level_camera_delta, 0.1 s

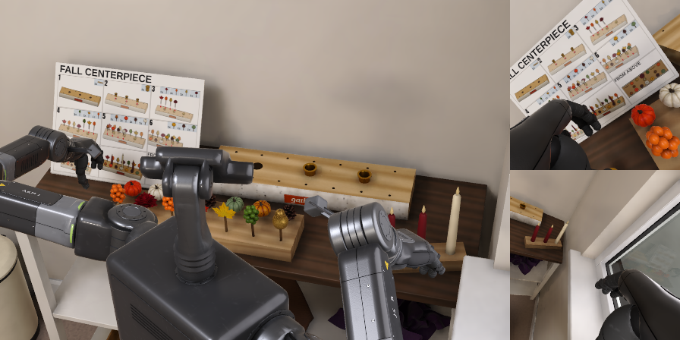R 160 986 907, 0 100 0, 72 0 69, 96, tips 15 -12 123, 21 106 124, 4 106 125, -13 107 122, -28 104 102. L -480 1311 1610, 3 100 8, -27 9 -96, 53, tips 15 -13 125, 24 -80 125, 6 -80 125, -10 -40 66, -22 -39 59. Base. Camera 1446, -4 63 77, 100 6 0

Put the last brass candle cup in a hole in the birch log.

R500500500500500500500t500500500i500500500r500500500 L472544497500499501501t500501500m500500500l500500500 B500500500
